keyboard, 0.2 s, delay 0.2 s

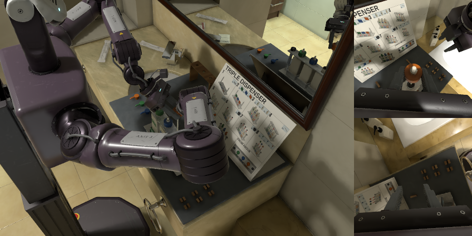R 131 851 588, 30 95 -5, -94 29 -18, 46. L 10 780 751, 72 67 -19, -26 0 -97, 35. Base. Camera 1080, 1 73 68, 100 -1 0

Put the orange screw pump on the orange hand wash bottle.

L> f34 x10
